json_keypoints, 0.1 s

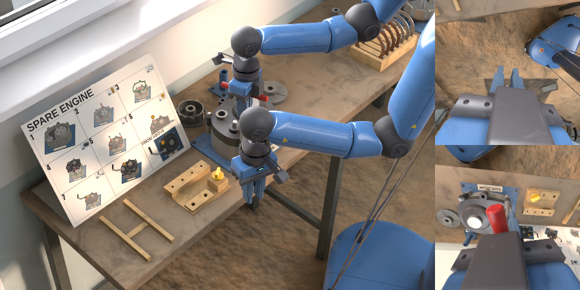R 522 93 201, -1 0 -100, 24 97 0, 10. L 441 355 187, 0 0 -100, -74 -67 0, 19. Base. Camera 245 1430 1402, 18 -70 -70, -97 -25 0
{"right": {"points": [522.4, 92.5, 321.3, 518.2, 78.3, 201.3, 525.3, 106.9, 201.3]}, "left": {"points": [441.0, 355.1, 306.6, 426.6, 342.3, 186.6, 455.1, 368.2, 186.6]}, "base": [0.0, 0.0, 0.000]}

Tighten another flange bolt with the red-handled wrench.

{"right": {"points": [522.5, 92.3, 319.5, 519.6, 82.4, 199.5, 524.6, 101.7, 199.4]}, "left": {"points": [441.0, 354.8, 306.8, 426.5, 342.0, 186.8, 455.0, 368.0, 186.8]}}
